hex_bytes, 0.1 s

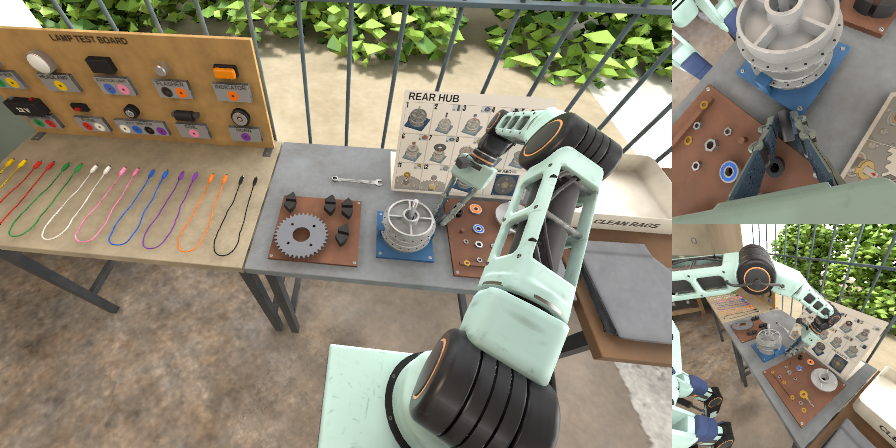R 314 693 514, -40 84 -37, -69 -1 73, 24. Base. Camera 711, 0 82 57, 100 0 0

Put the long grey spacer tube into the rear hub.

7FE7FE803800800800E87800800800
